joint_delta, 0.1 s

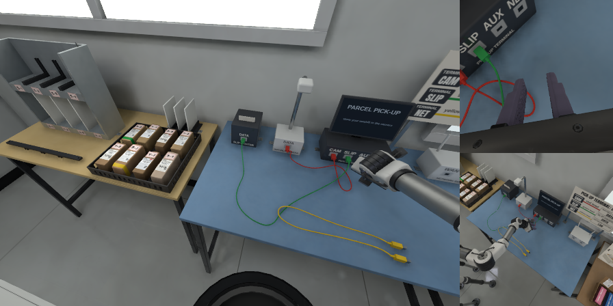R joints 78 103 -108 102 -124 51 77, 804 -337 98, 56 -37 -74, -55 -83 -1, 28. Torso joints 632. Base. Camera 249 24 628, 69 21 -69, 29 -96 0

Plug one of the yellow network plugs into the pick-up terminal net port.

R509516495529499565592500 T498 B500500500
